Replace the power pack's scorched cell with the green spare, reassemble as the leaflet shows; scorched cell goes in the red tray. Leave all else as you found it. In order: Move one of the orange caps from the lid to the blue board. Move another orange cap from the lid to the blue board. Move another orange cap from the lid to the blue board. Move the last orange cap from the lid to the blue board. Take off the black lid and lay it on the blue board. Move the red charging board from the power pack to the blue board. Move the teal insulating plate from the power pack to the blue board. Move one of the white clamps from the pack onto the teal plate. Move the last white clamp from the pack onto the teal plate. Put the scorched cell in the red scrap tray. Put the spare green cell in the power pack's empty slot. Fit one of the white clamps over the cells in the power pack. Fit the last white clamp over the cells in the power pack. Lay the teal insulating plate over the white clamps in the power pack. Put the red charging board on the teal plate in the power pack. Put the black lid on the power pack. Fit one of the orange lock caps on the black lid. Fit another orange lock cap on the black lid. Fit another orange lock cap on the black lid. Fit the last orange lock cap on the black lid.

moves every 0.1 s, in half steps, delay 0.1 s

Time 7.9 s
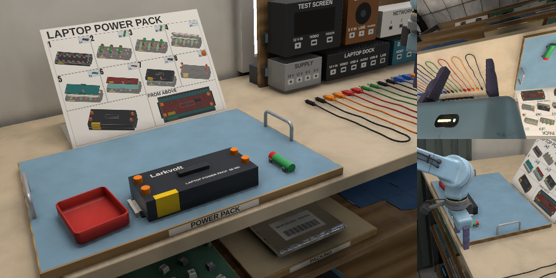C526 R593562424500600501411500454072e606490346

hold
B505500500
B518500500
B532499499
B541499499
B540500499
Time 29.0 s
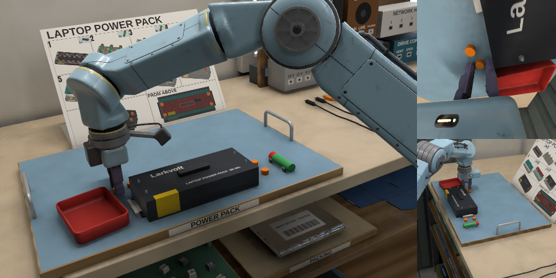C526 R454596407500600500545500411022e530527387

R501448502
R516452500
R534462497
R558474498
R578484496
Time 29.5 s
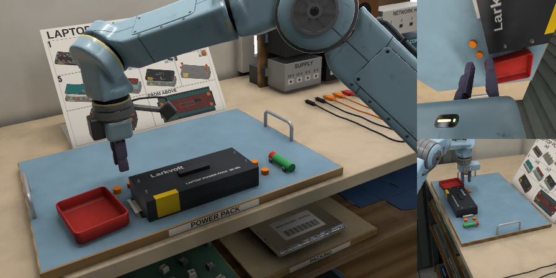C526 R460584407500600500545500411022e535521385

R590490494
R591496493
R588502496
R578504496
R557508496
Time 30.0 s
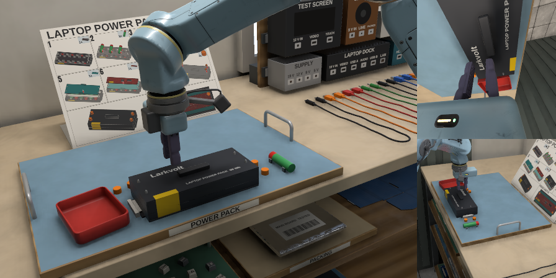C526 R483583406500600500545500411022e554506382

R536510499
R516516500
R506518500
R498518501
R498512504
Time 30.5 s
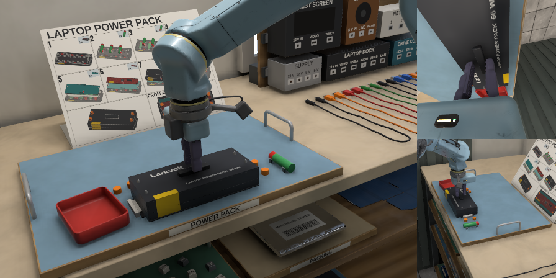C526 R490586406500600500545500411022e560503381

hold
hold
R498500501500500500478
hold
hold
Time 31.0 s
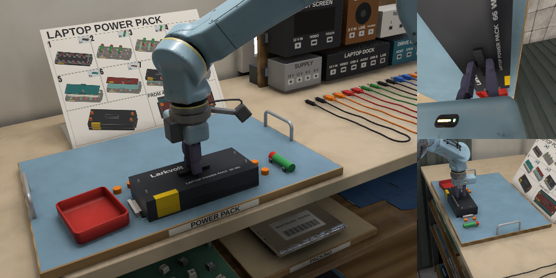C526 R490588406500600500545499411015e559503381

hold
hold
hold
hold
hold
R500488500
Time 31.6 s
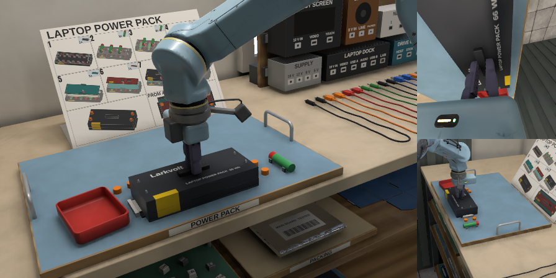C526 R490588406500600500545499411013e559503381

R500476500
R500460500
R498454504
R499462517
R496476535
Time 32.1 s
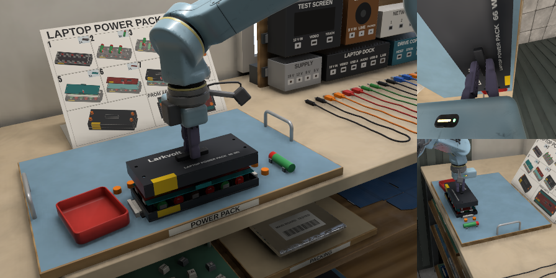C526 R490579407500600500545500411013e561502380

R494490561
R492498580
R491506592
R492512599
R491518600
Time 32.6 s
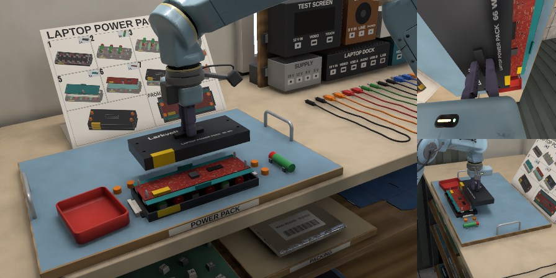C526 R488578426501600500545499411013e558507388

R491522600
R491526597
R491526597
R491528592
R494528579
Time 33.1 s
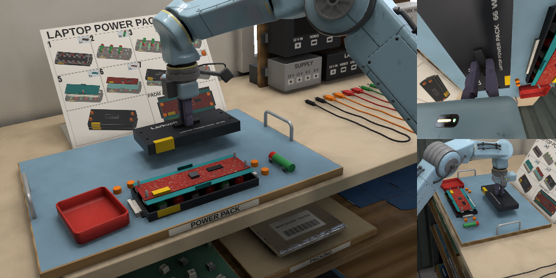C526 R485583450501600500545499411013e550520404

R494526558
R497524537
R499520517
R500518506
R499512498
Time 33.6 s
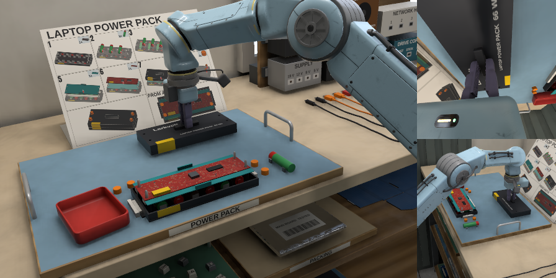C526 R484591464501600500545500411013e546532412

R500510497500500503510
R502506499498500501509
R500504500500500500500
hold
hold
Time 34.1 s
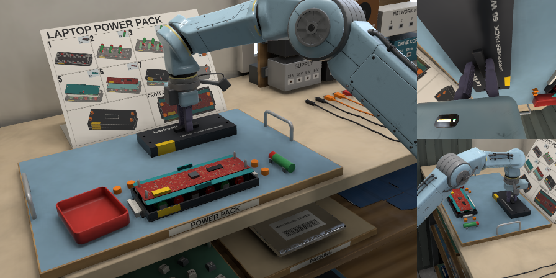C526 R484592464500600500545500411022e546531413

hold
R500494497
R502488496
R502482496
R500482497500500500503
R501484483
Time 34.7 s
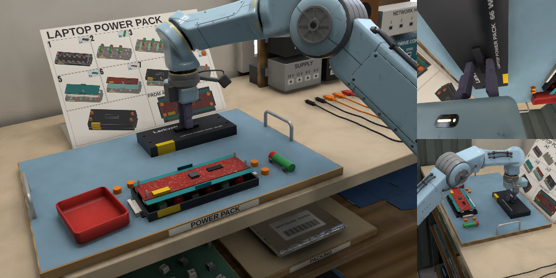C526 R484590463500600500545500411022e546530412

R504488465
R506490439
R506492421
R507494407
R511496402
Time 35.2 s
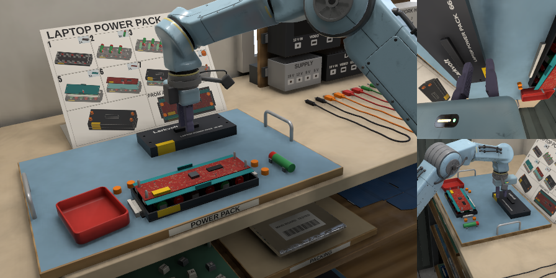C526 R485587451500600500545500411025e550521405

R509496400
R509496400
R509498400
R511500402
R508500411
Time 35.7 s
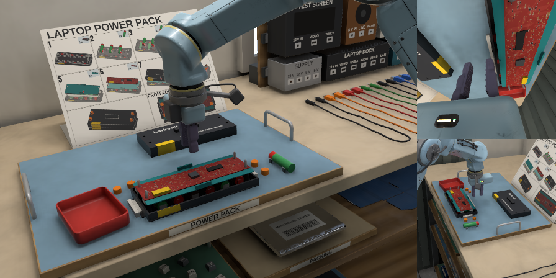C526 R488586424499600500545500410025e557508390

R508502420
R505506441
R504508465
R501512483
R500514494e492502494
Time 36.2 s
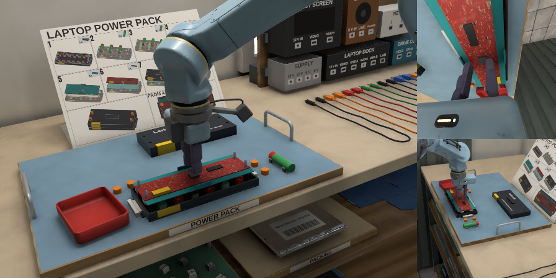C526 R490588406500600500545500411025e560503381

R498512501
R498508504
hold
R500502503
R498500501500500500475
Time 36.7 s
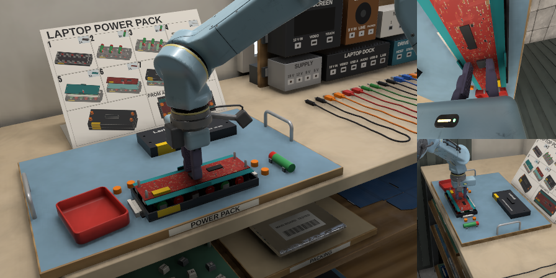C526 R490590406500600500545500411025e558504381

hold
hold
hold
hold
hold
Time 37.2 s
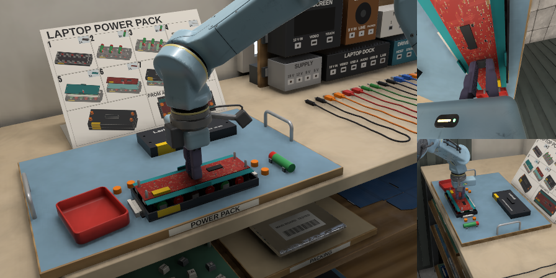C526 R490590406500600500545500411015e558504381

hold
hold
R500490500
R500480500
R500474500
R498474501
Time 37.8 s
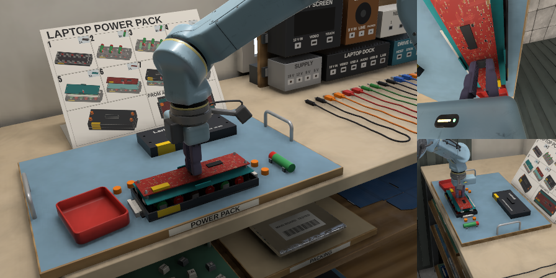C526 R490588406500600500545500411015e559503381

R487478506
R471484512
R450492519
R435496526
R425502530
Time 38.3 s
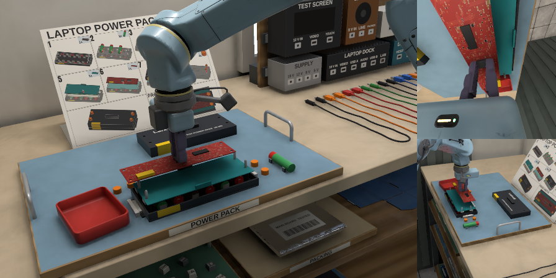C526 R482583409500600500545500411015e556505382

R422510532
R419518532
R419526532500500500500
R427532528
R435536526
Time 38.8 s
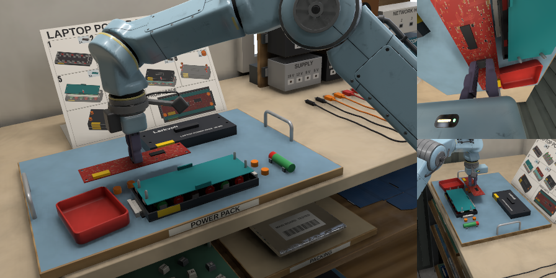C526 R461587417500600499545499411015e537521389

R453536519
R471534512
R487528506
R496524501
R500518500
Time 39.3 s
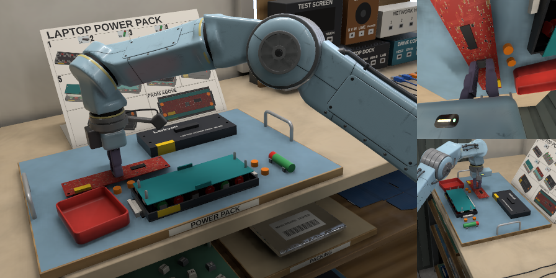C526 R451595421500600500545500411015e527535392

R500510500500500500510
R500506500
hold
hold
hold
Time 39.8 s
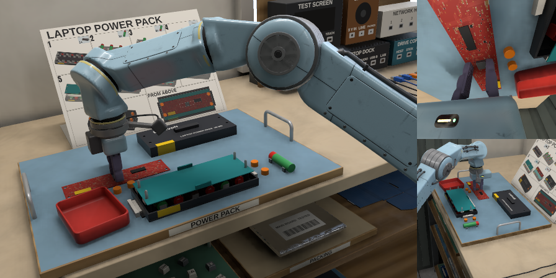C526 R451598421500600500545500411025e527535393

hold
R502490499
R505476496500500500488
R517468489
R531470481
R553470470
R571472463
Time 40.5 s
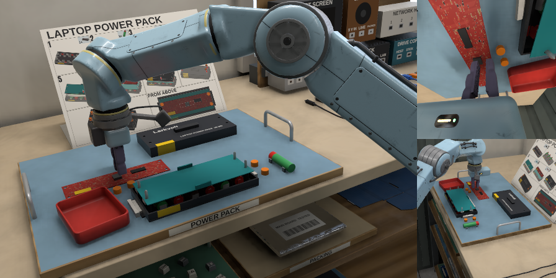C526 R455592419500600500545500411013e530529391

R581476457
R588482452
R589488450
R588492452
R581498457
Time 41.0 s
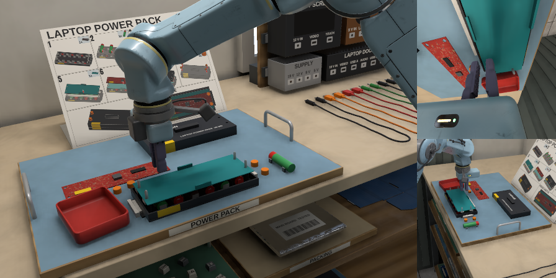C526 R477587407500600500545500411013e550509383

R570500462
R550504473
R533508483
R515514493
R503516497
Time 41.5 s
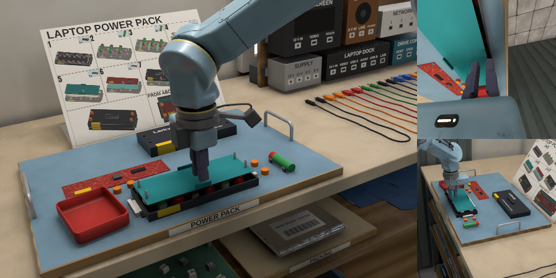C526 R493588398500600500545500411013e562500376

R498514501
R498510504
R498504504
hold
hold
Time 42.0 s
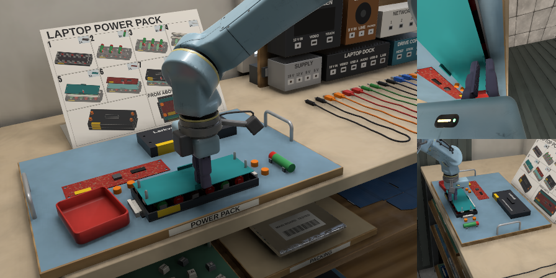C526 R494591398500600500545500411013e562501377

R500500500500500500487
hold
hold
hold
hold
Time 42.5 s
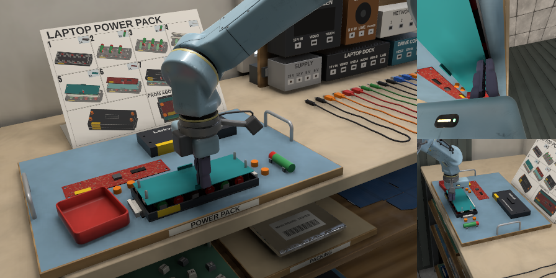C526 R494591399500600500545500411002e561501377

hold
hold
hold
R500490500
R500480500
R500472500
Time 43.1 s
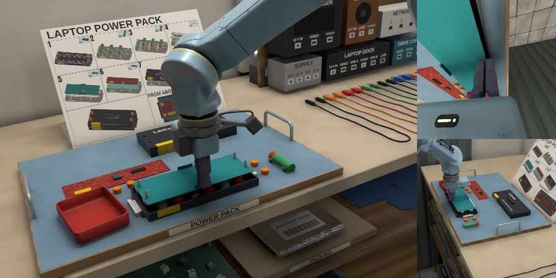C526 R494590399500600500545500411002e562501377

R500472503
R506476513
R513482528
R523488551
R530492569
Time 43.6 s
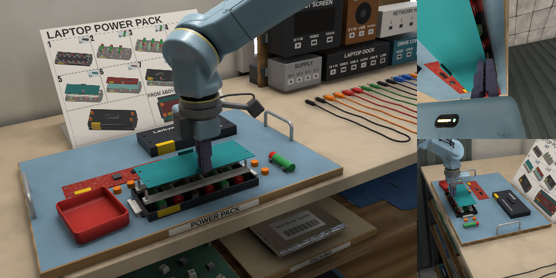C526 R495583401500600500545500411002e565499377

R535496578
R536500579
R536506582
R536514582
R534524576
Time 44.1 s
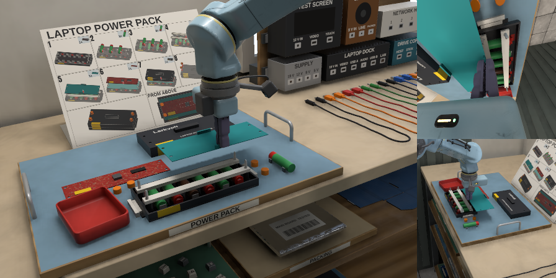C526 R504583422500600499545500411002e568501384

R529534565
R522542547
R513544528
R506542513
R501536504
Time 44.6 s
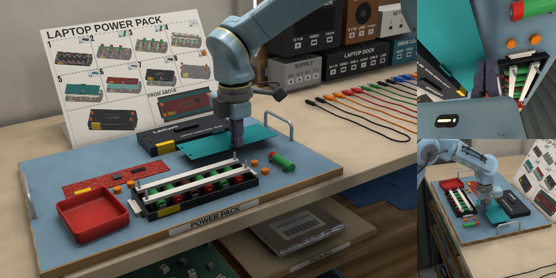C526 R511591437500600499545499411002e567505393

R500524500
R502514499500500500510
R502506499500500500507
hold
hold
